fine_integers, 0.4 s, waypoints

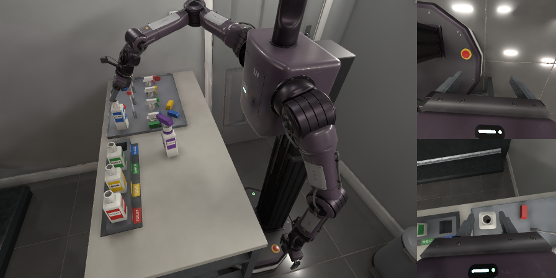R 653 -361 1043, 57 0 -82, -1 -100 0, 56. L -58 280 445, -1 0 -100, 0 100 0, 110. Base. Camera 402 613 1625, -14 -71 -69, -98 20 0
65272,-36063,104268,-29994,154,-9301,5590,-5842,28009,44538,-8,-31286,34,11000,0,0,0

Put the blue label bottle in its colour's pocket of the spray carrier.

65187,-35923,101057,-30077,119,-9254,1589,-5842,27997,44545,-8,-31285,44,11000,6,-21,-1
